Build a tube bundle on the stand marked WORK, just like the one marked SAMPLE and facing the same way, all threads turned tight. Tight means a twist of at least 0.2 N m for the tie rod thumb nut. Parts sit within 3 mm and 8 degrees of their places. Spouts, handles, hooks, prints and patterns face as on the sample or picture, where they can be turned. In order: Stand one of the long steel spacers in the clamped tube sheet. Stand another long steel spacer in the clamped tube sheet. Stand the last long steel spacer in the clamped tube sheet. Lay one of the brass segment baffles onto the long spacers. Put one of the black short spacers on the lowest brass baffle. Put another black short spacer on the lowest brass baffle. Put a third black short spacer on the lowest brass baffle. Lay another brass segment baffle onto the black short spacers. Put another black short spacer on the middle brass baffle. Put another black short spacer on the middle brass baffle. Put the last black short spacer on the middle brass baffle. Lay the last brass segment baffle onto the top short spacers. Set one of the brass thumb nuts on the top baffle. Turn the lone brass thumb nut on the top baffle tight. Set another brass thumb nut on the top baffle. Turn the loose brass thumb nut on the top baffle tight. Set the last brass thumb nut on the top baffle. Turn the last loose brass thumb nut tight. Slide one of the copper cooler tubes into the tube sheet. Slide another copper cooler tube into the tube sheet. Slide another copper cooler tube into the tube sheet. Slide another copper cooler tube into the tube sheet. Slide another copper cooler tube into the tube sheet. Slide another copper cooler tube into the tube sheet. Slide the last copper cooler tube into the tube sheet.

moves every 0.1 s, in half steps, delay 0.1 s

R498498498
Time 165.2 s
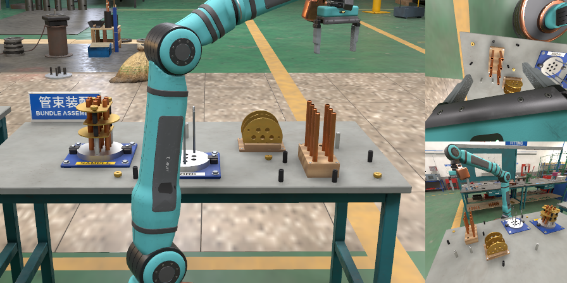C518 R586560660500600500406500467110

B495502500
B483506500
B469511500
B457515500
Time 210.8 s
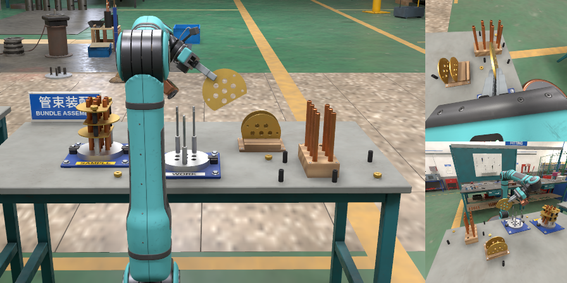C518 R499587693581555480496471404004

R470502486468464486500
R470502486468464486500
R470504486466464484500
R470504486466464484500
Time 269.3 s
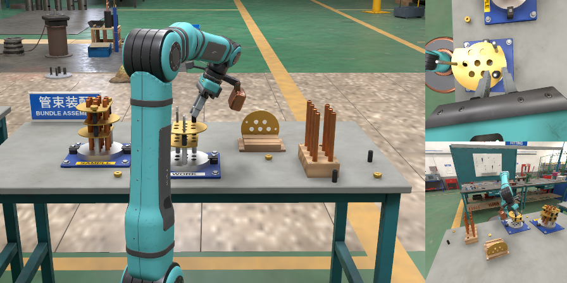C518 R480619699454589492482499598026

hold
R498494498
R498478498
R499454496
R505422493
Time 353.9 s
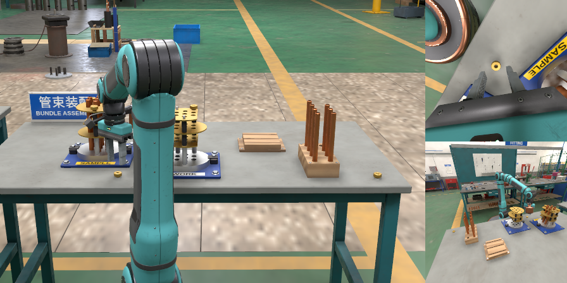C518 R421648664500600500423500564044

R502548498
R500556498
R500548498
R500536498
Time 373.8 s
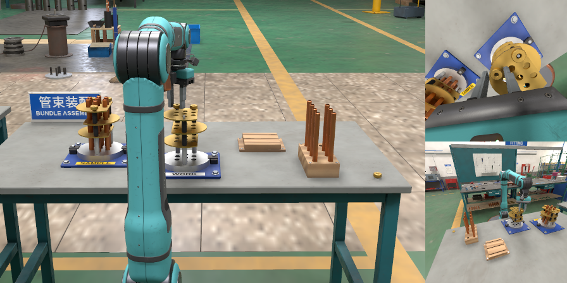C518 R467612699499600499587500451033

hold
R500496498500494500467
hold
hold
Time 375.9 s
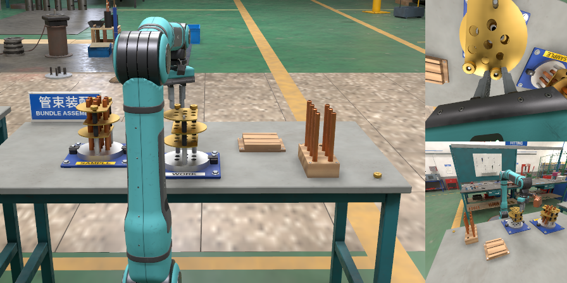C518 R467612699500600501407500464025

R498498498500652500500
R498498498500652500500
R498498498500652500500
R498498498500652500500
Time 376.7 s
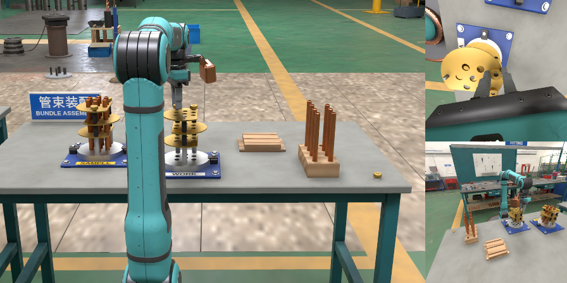C518 R467613699501600500464500593025

R498498498500652500500
R498498498500652500500
R498498498500652500500
R498498498500652500500
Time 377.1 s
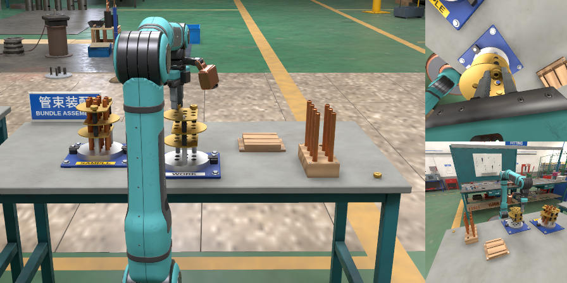C518 R467613699501600500553500585025

R498498498500638500500
R498498498500596500500
R498498498500552500500
hold
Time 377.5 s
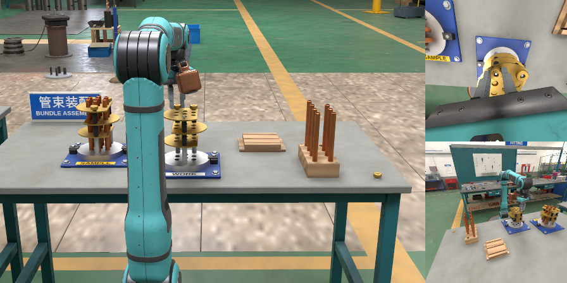C518 R467613699500600499595500531025

hold
hold
hold
R498498498500500500510
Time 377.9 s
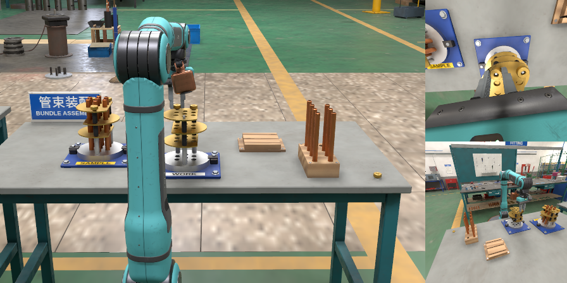C518 R467613699500600499599500517025

R498498498500500500508
hold
hold
R498498498500486500500
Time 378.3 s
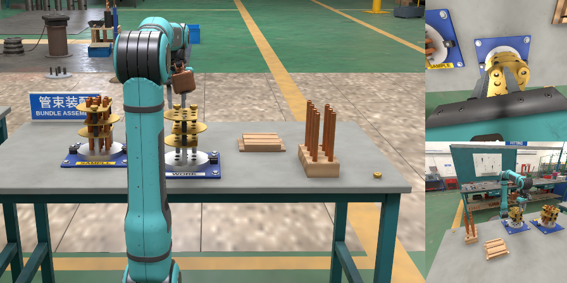C518 R467613699500600499599500517033

R498498498500446500500
R500498498500402500500
R500496498500370500500
R500496498500356500500
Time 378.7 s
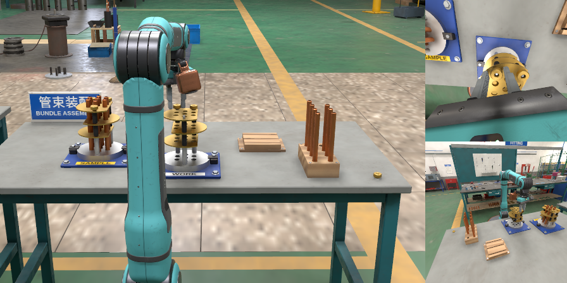C518 R467613699500600499592500539033

R500498498500350500500
R498498498502348500500
R498498498502348500500
R498498498502348498500
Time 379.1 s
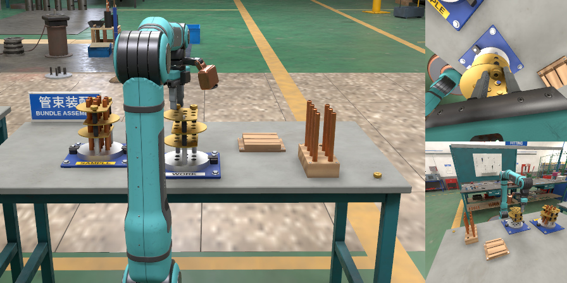C518 R467613699501600499536501593033

R500498498502350498500
R500498498502350500500
R500496498500348500500
R498496498500348500500
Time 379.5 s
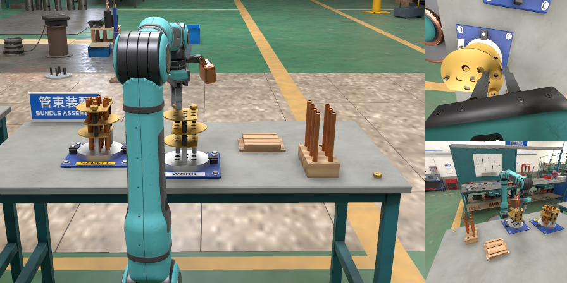C518 R467613699501600500455500590033

R498496498502348500500
R498498498502348500500
R500498498502348500500
R500498498500348500500
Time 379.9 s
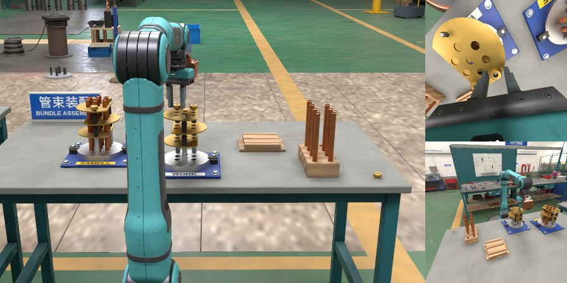C518 R467613699500600501407500537033

R498498498500350500500
R498498498500350500500
R498498498500350500500
R500498498500348502500
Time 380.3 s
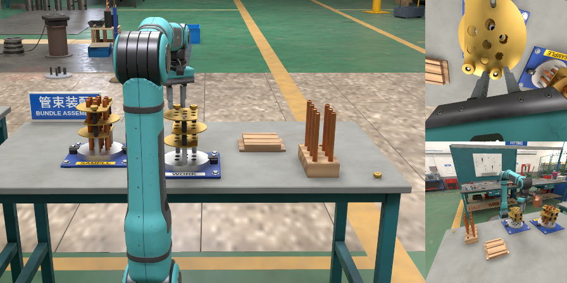C518 R467613699500600501410500456033

R500498498500348502500
R500498498500348500500
R501496496500348500500
R499496496500348500500
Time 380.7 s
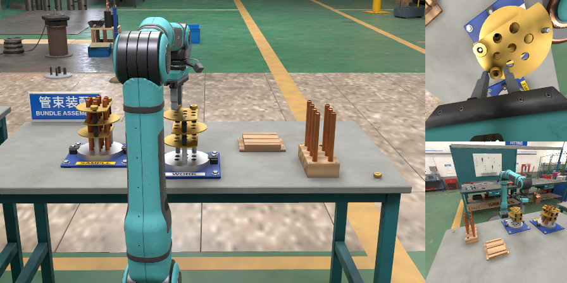C518 R467613699499600500482500402033

R498498498500348500500
R500498498500348500500
R500498498500350500500
R500498498500362500500
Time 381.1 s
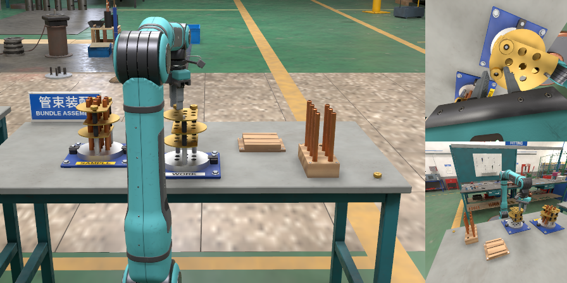C518 R467613699499600500561500421033

R500498498500404498500
hold
hold
R498498498500494500467
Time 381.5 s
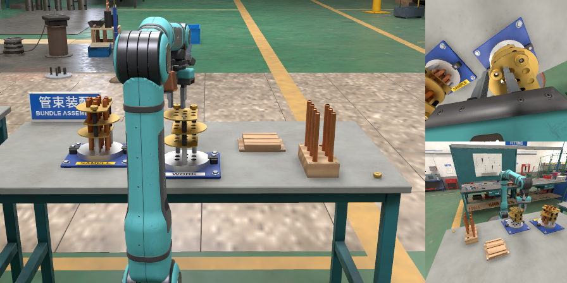C518 R467613699500600499595500469033

hold
hold
hold
R498498498500514500500
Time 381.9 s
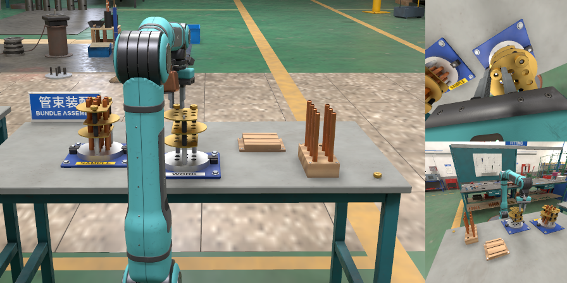C518 R467613699500600499596500472024

R498498498500556500500
R498498498500600500500
R498498498500630500500
R498498498500644500500
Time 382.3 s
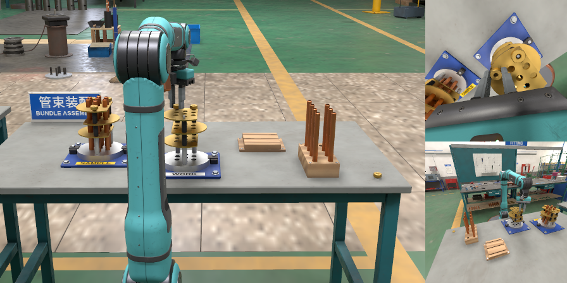C518 R467613699500600499587500450024

R498498498500648500500
R498498498500650500500
R498498498500652500500
R498498498500652502500
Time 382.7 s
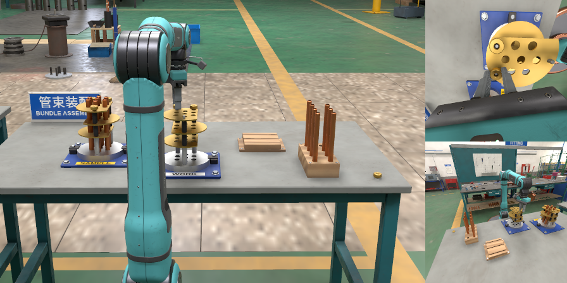C518 R467613699499600500515500401024

R498498498500652502500
R498498498500652500500
R498498498500652500500
R498498498500652500500
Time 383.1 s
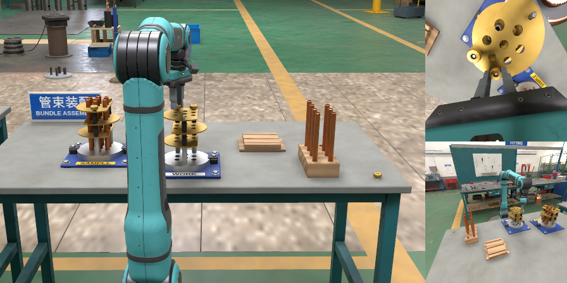C518 R467613699499600500437500423024

R498498498502652500500
R498498498502652500500
R498498498500650500500
R498498498500650500500
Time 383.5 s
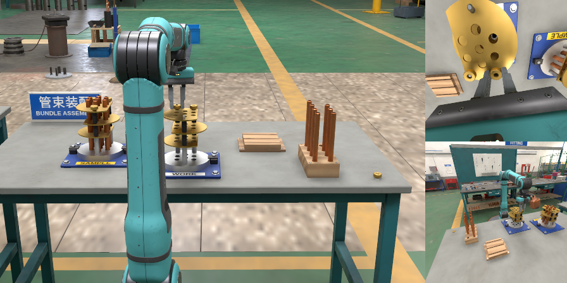C518 R467613699500600501401500485024

R498498498500652500500
R498498498500652500500
R498498498500652500500
R498498498500652500500
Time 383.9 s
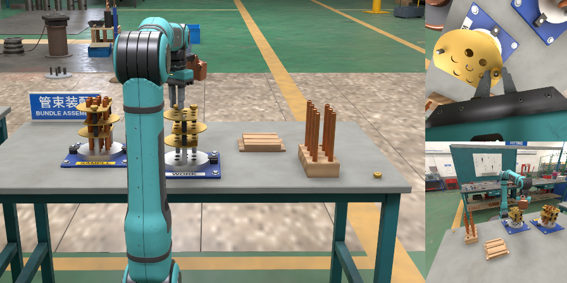C518 R467613699500600501429500570024

R498498498500652500500
R498498498500652500500
R498498498500652500500
R498498498500650500500
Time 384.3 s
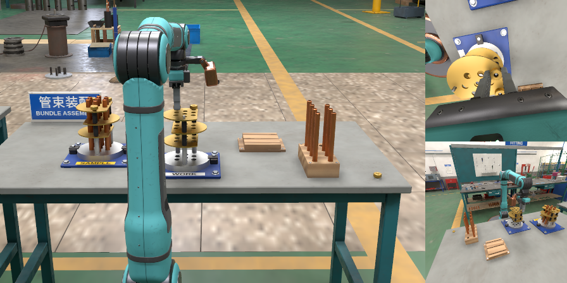C518 R467613699501600500494500600024

R498498498500650500500
R498498498500652500500
R498498498498652500500
R498498498498638500500
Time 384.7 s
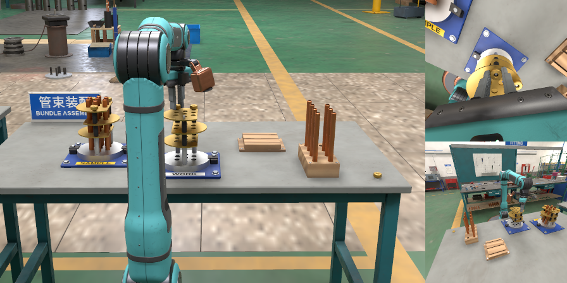C518 R467613699501600500569500572024

R498498498500596500500
R498498498500552500500
hold
hold
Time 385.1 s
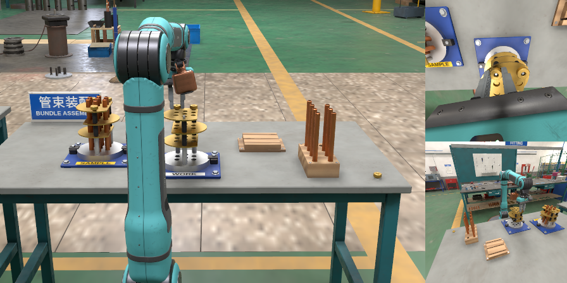C518 R467613699501600499598500519024

hold
hold
R498498498500500500510
R498498498500500500509
hold
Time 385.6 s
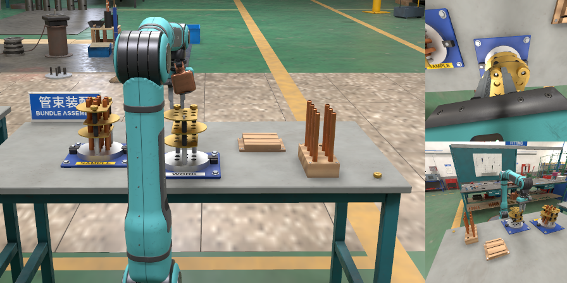C518 R467613699501600499599500517024

hold
R498498498500488500500
R498498498500446500500
R500498498500404500500
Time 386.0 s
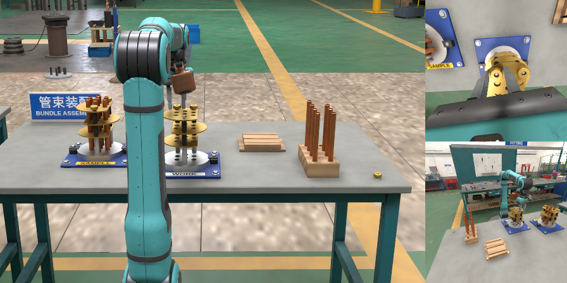C518 R467613699501600499598500518033

R500496498500372500500
R500496498500360500500
R500496498500354500500
R498498498502352500500
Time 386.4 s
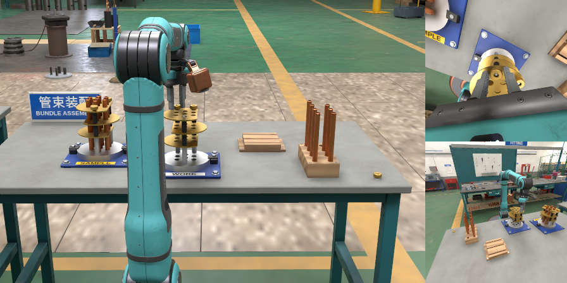C518 R467613699501600499578500563033

R498498498502352500500
R498498498502352500500
R500498498500352500500
R500498498500352500500
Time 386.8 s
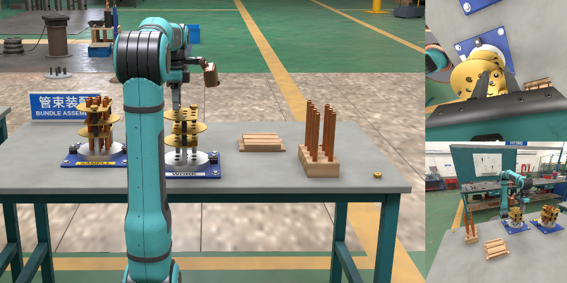C518 R467613699501600500499500600033

R500498498502352500500
R498498498502352500500
R498496498502352500500
R498496498502352500500
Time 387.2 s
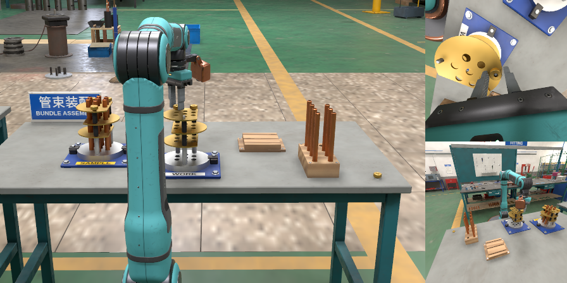C518 R467613699501600501426500568033

R498496498500352500500
R500498498500352500500
R500498498500352500500
R500498498500352502500
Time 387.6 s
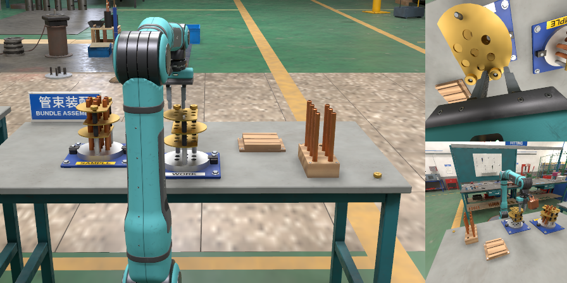C518 R467613699500600501400500493033

R498498498500352502500
R498498498500352500500
R498498498500352500500
R501498496500352500500
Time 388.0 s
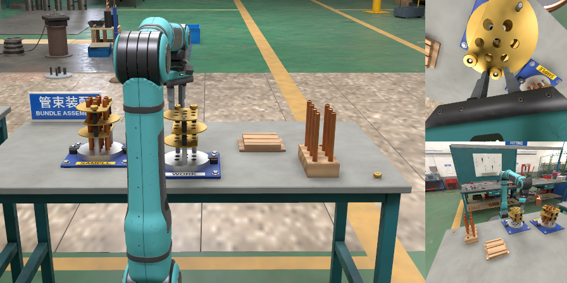C518 R467613699499600500437500422033

R501498496500352502500
R500498498500352502500
R500498498500352500500
R500498498500352500500
